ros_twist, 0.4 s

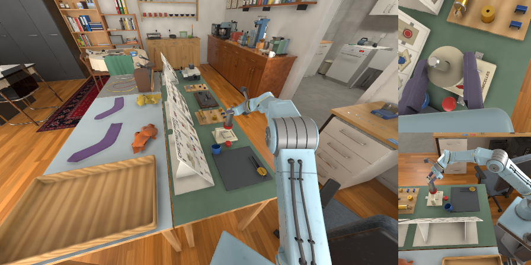R 691 404 1008, 23 80 -55, 96 -28 -1, 41. Base. Camera 12 228 1425, 64 39 -67, 52 -86 0

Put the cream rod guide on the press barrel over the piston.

twist: {linear: {x: 0.001, y: -0.002, z: -0.005}, angular: {x: 0.00, y: 0.00, z: 0.00}}
gripper: {position: 0.057}
cmd_vel: {linear: {x: 0.000, y: 0.000}, angular: {z: 0.000}}
